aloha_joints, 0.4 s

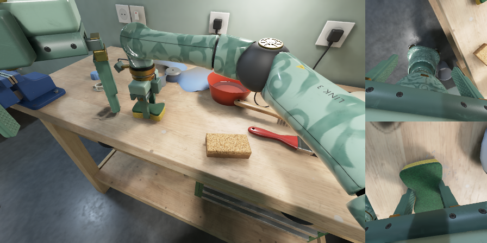R joints 110 13 -95 60 131 -109 27, 639 -91 18, 0 0 -100, 82 -57 0, 46. L joints 142 21 -89 101 -94 120 -138, 411 48 226, 0 0 -100, 0 -100 0, 110. Torso joints 203. Camera 205 -31 361, 68 -28 -68, -38 -93 0
[2.473, 0.366, -1.550, 1.761, -1.636, 2.088, -2.411, 1.00, 1.918, 0.219, -1.650, 1.039, 2.291, -1.903, 0.467, 0.42, 0.203]

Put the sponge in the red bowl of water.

[2.473, 0.366, -1.551, 1.759, -1.637, 2.088, -2.413, 1.00, 1.890, 0.135, -1.621, 0.778, 2.269, -1.935, 0.310, 0.40, 0.203]
